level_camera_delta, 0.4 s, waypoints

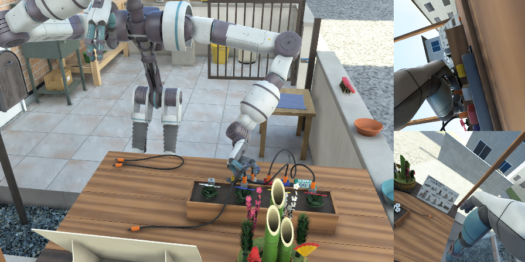R -311 360 1192, 0 100 -1, -19 -1 -98, 119, tips 21 -14 152, 30 130 154, 6 130 155. L 202 843 1114, 58 25 -77, 75 20 63, 0, tips 19 -42 132, 27 -69 135, 9 -56 78. Camera 926, -1 50 87, 100 2 0

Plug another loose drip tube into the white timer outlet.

R501500500 L501498499503500497500t506490496i502511495m500501501
